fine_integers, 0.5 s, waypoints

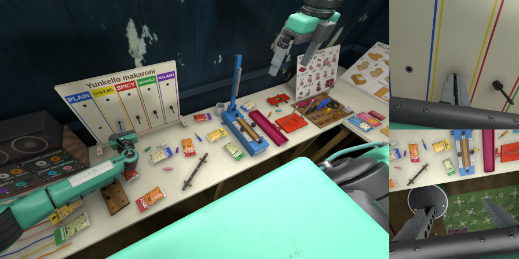R 393 -442 520, 0 0 -100, 1 -100 0, 110. L 736 80 163, 100 0 0, 0 -100 0, 4. Base. Camera 132 -22 747, 57 -28 -77, -43 -90 1
39279,-44228,52032,31391,117,-20,11000,73570,7952,16292,-22207,-73,-22212,419,0,0,0

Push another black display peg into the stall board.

39498,-44251,51933,31390,133,-57,11000,73696,7963,16245,-22230,-88,-22198,3051,56,-10,-9
